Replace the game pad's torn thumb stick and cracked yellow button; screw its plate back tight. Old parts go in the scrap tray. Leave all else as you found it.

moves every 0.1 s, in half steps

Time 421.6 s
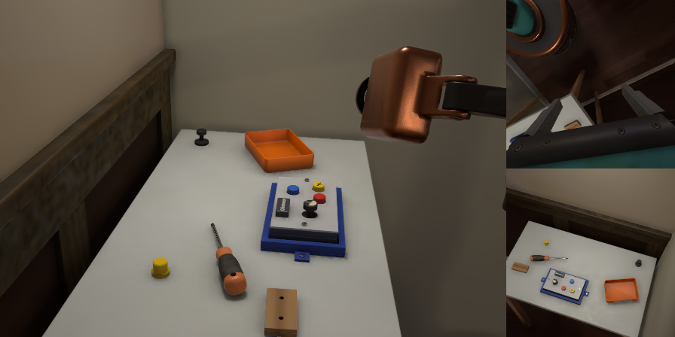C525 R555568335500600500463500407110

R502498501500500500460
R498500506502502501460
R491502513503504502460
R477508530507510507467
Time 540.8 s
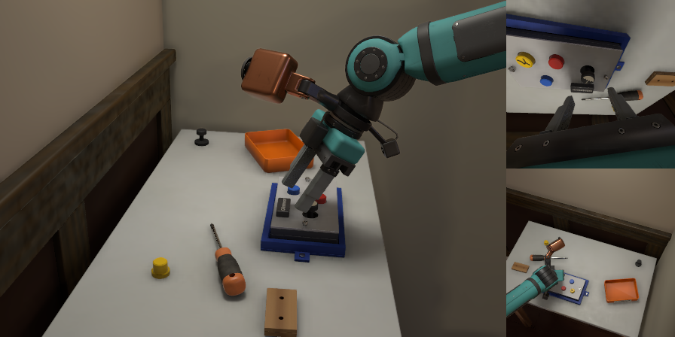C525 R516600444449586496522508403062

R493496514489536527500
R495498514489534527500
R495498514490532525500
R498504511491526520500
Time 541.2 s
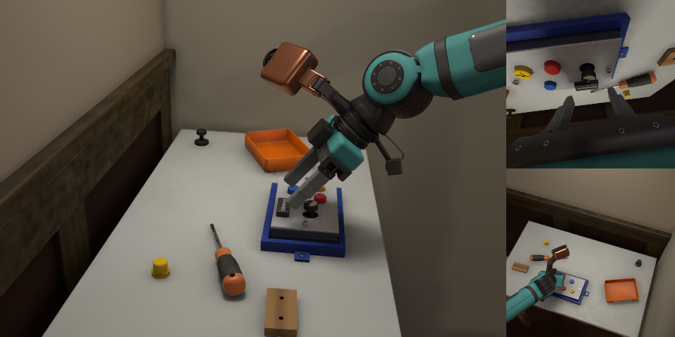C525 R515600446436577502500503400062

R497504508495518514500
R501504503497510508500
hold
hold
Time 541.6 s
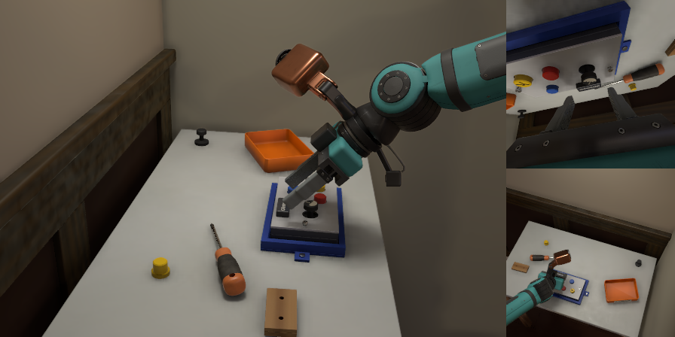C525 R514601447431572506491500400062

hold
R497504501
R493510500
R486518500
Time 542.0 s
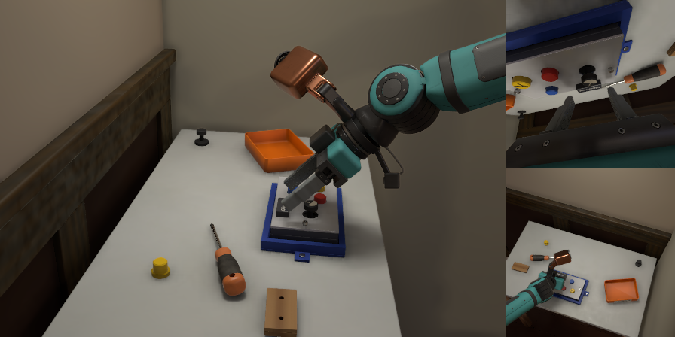C525 R514602447431572506491500400062

R484524499500502500500
R487522501
R493516500
R498508499
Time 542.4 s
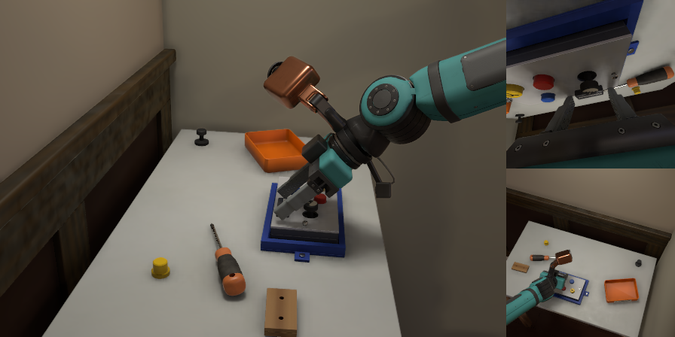C525 R511606448431572507490500400062

hold
hold
hold
R502496501500500500460
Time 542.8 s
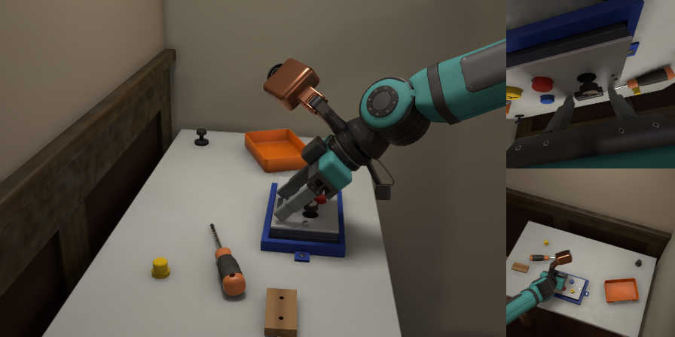C525 R511607447431572507490500400061

R502496501500500500460
R501498498500500500460
R501498498500500500490
R501498498502500501490
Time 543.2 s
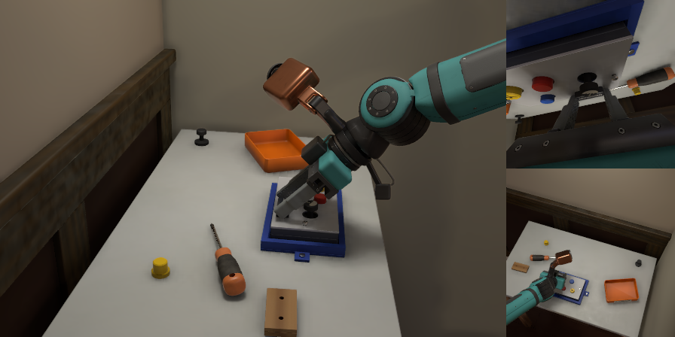C525 R511606448431572507490500401046

R503498499500500500490
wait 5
R500494500
R500490500
R501486498
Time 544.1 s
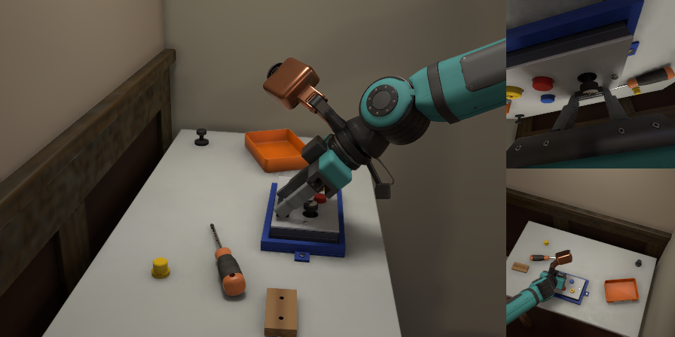C525 R511606448431572507490500401046

R501486498
hold
hold
R503496499
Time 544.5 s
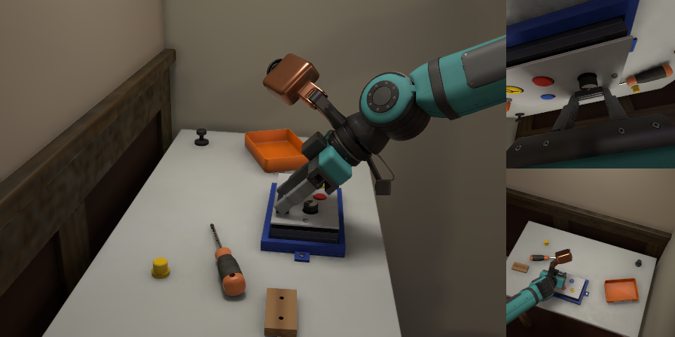C525 R511605448431572506490499401046

hold
hold
hold
R501488498
R501476498
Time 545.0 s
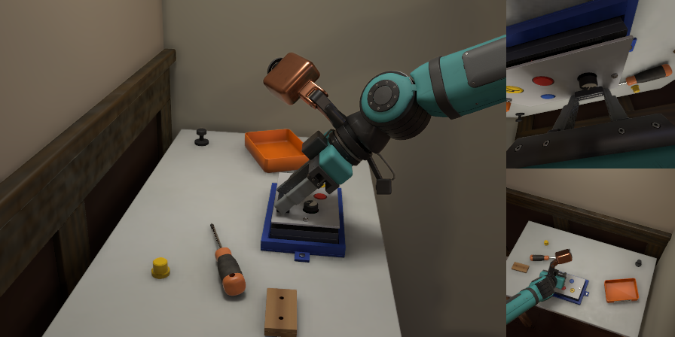C525 R511604447431572506490499400046

R501456498
R496444502
R474448517
R446466534
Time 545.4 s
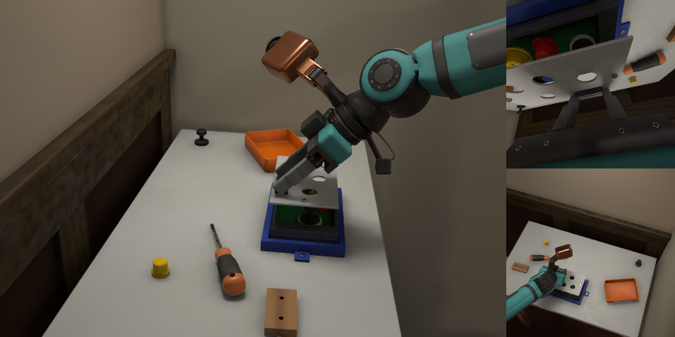C525 R509595449431572507490500401046

R417490548
R403504555
R398512559502500501500
R397514560
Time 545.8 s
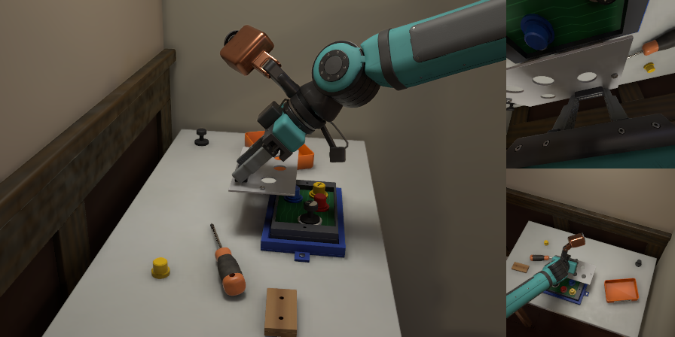C525 R492597459432573506490500400046

R398516562
R399518560
R404524556
R412532552
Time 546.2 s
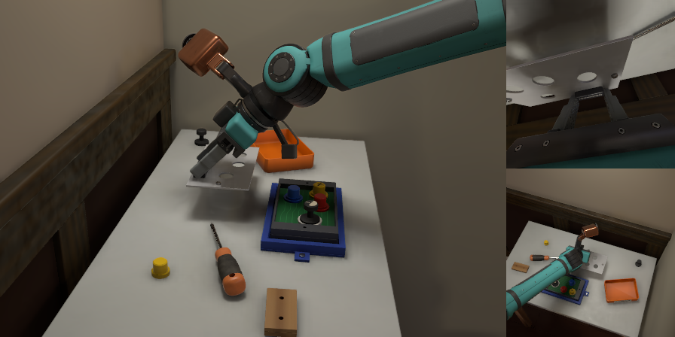C525 R474601469432573507490500400046

R432548541
R452560528
R477562513
R491552503
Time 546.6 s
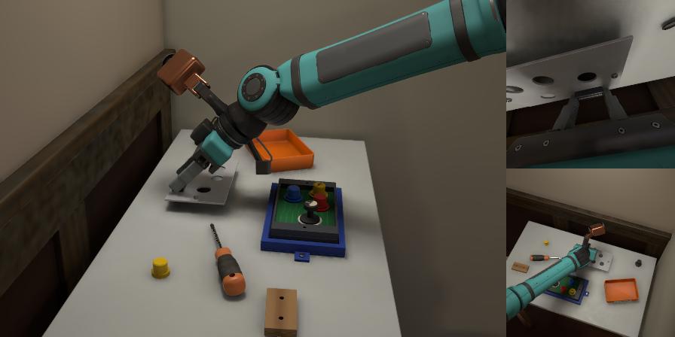C525 R466611474432573507490500400046

R500536500
R501522498
hold
R501502498500500500516
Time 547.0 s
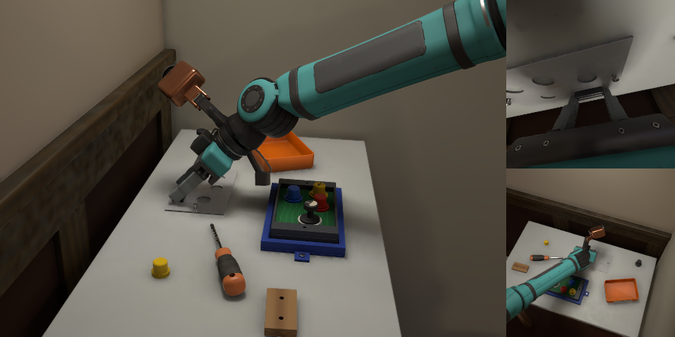C525 R466615474431572507490500400047

hold
hold
hold
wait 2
R503484499
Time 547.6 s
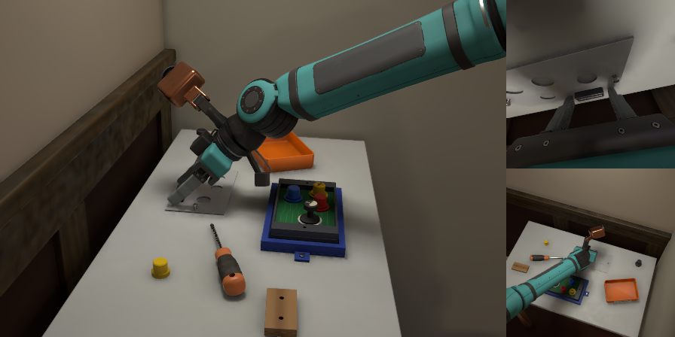C525 R465616474431572507490500400062

R508470496
R529450486500504500500
R555442472500508500500
R584446458500512500500
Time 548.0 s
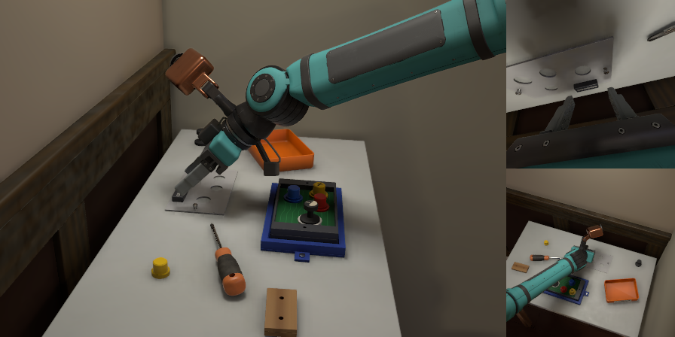C525 R471608471432572509487500401062

R603460447500514500473
R614474442500514500500
R618478440500516500500
R620478441501516498500
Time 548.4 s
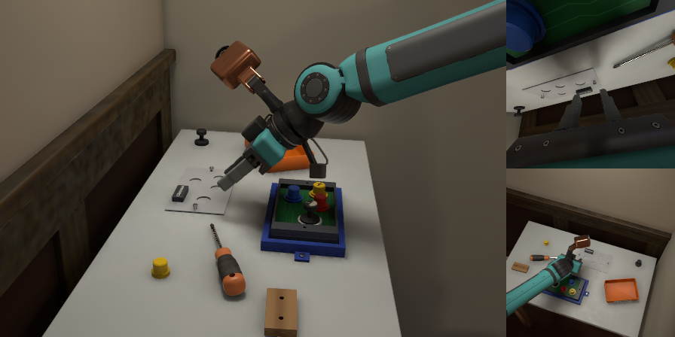C525 R491603461432572515478500402035

R621480439501516498500
R620480441499516497500
R620480441498516499500
R613482443498514499500
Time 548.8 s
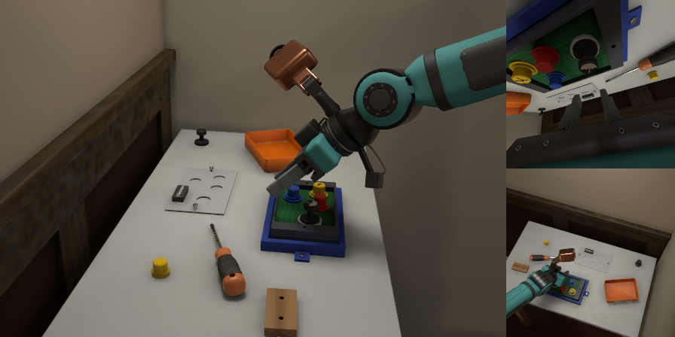C525 R512600451434572521469500405035

R602484448501512498500
R579494462501510498500
R551500474
R526504486498504499500
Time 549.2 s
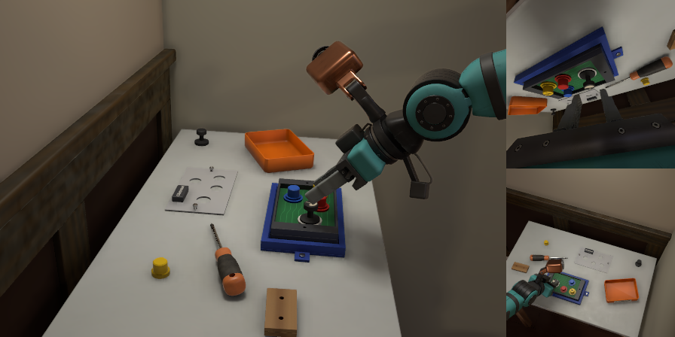C525 R525599444436572525463500407035

hold
hold
hold
R496502502
R492510504
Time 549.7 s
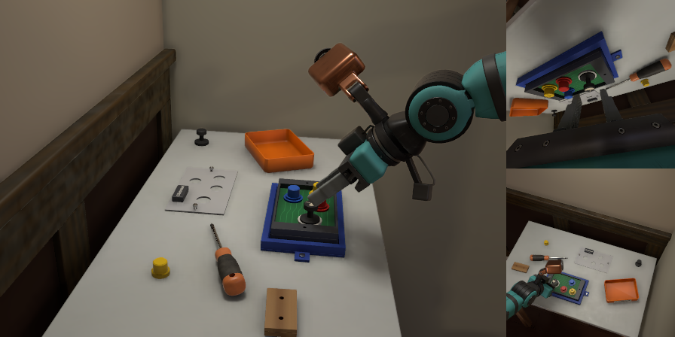C525 R525600444436573525463500407035

R487520505
R484526506
R487524505
R492518504
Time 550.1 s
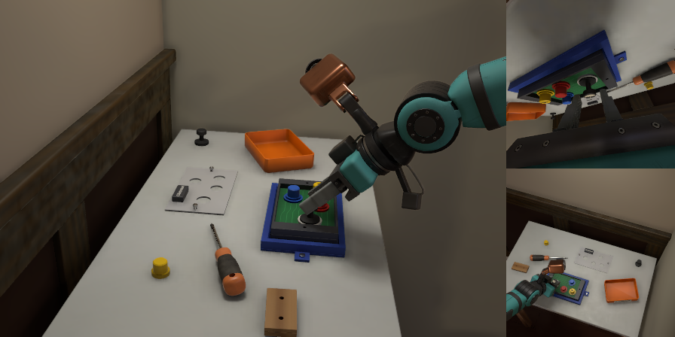C525 R522604445436573525463500407035

R499510502
hold
hold
R501498498500500500465
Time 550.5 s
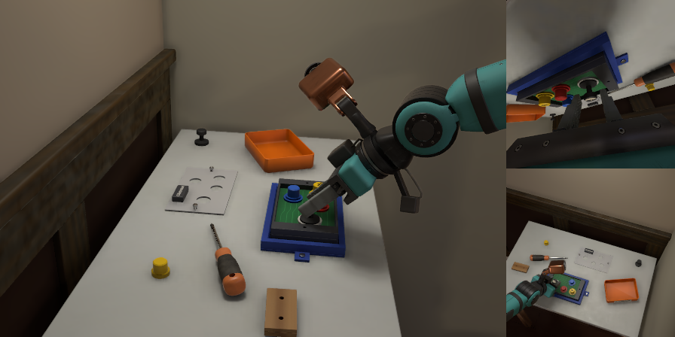C525 R522605446436573525463500407031

hold
hold
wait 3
R501496498500490500500
R501496498500482500500
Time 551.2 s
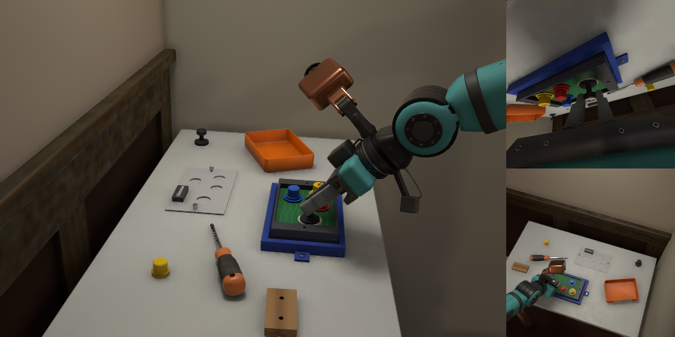C525 R522605445436573525464500407021

R501496498500470500500
R501494498500466500500
R502494497500460500500
R502494497500458500500
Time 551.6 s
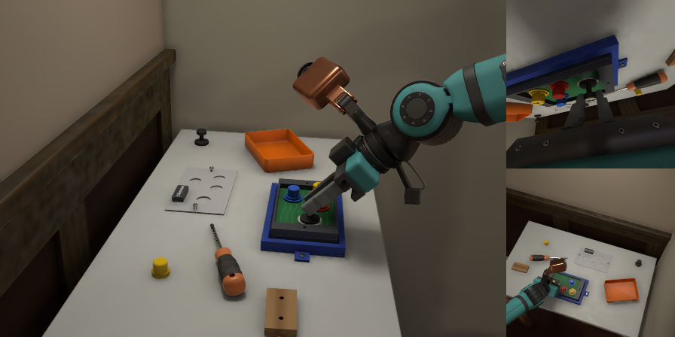C525 R522605445433573512482500402021

R502494497499462502500
R501496498499470502500
R501496498502488501500
R501496498502506501500
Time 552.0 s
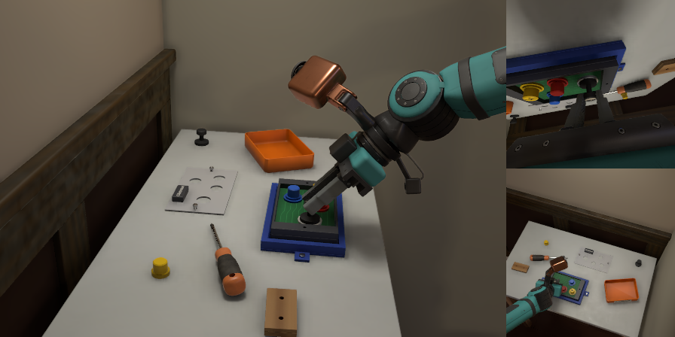C525 R522605445432573499501500400021

R502496501500526500500
R503496502500536500500
R503498502500542500500
R503496499503540499500
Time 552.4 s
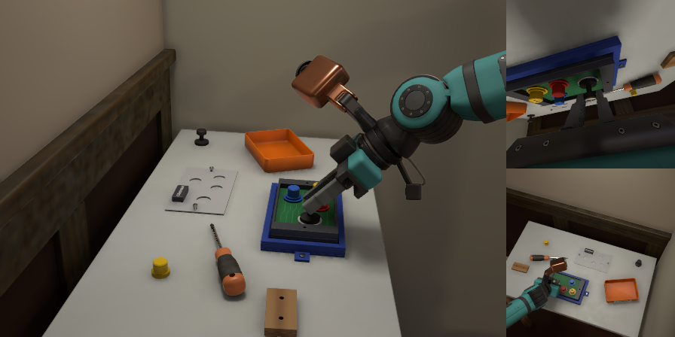C525 R522605445433573511483499401021

R502496501500538500500
R502496501500536500500
R502496501500536500500
R502496501500538500500
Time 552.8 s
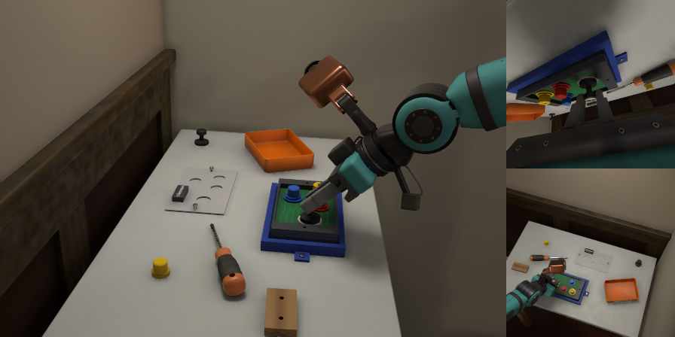C525 R522604445437573526461500408021

R502496501500538500500
R503496502500540500500
R503496502502542501500
R503496502502540501500
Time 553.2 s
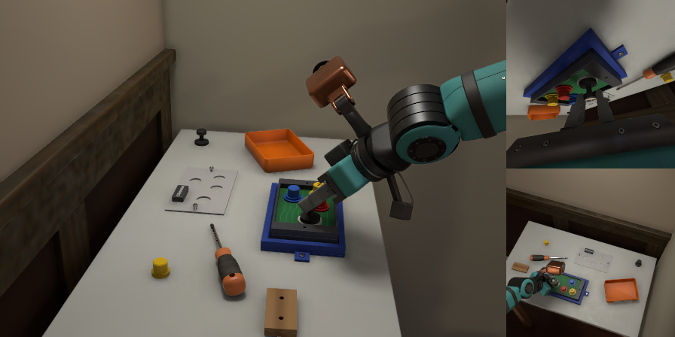C525 R522604446445573540441500419021

R502496504502534501500
R503496502500522500500
hold
hold
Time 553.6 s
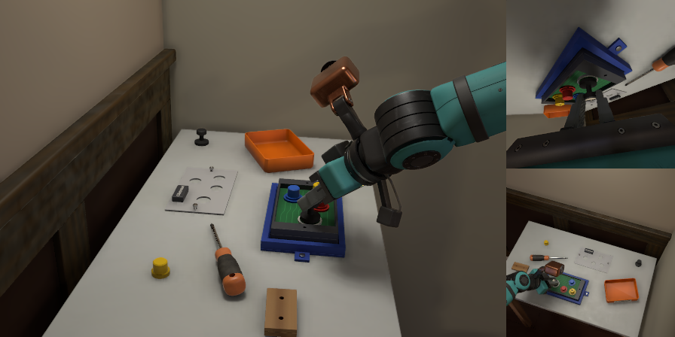C525 R523604446452573549429500430021

hold
R500486500
R499474504
R497458529
